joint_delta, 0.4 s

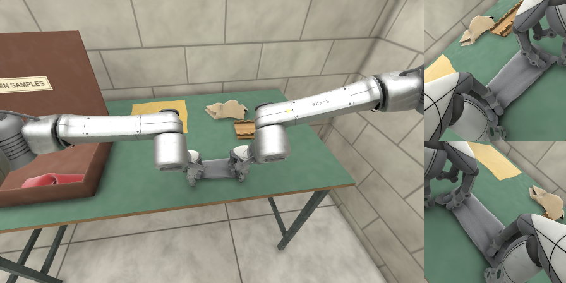R joints 85 61 -97 120 -126 53 -103, 513 -146 841, -12 1 -99, 96 27 -11, 18, tips 16 33 134, 25 68 135, 7 68 135, -11 43 71. L joints 74 40 -77 112 -129 74 -103, 515 5 840, -12 0 -99, -96 27 11, 19, tips 16 -33 134, 26 -68 135, 7 -68 135, -11 -43 71. Torso joints 669. Base. Camera 135 -10 1374, 72 -9 -69, -12 -99 0

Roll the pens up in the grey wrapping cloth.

R498501502512493507510501t500499500i500500500m500501500r500500500 L499499499512497507510499t500499500i500500500m500500500r500500500 B500500500
